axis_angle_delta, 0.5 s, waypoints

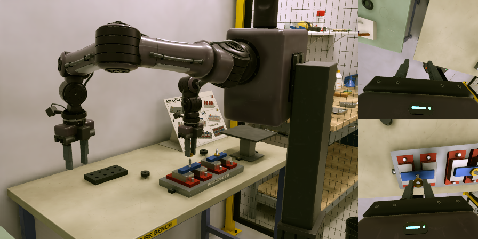R 390 -155 991, 0 0 -100, -20 -98 0, 24. L 462 392 1108, 0 0 -100, 0 -100 0, 48. Base. Camera -318 1093 1500, 51 -83 -25, -85 -53 1

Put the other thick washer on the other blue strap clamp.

right position: 0.0 0.1 -0.5; rotation: -0.66 0.26 -0.71 0.6; gripper: 0.0
left position: 0.0 0.1 0.0; rotation: 0.98 -0.14 -0.11 0.1
base: 0.0 0.0 0.0
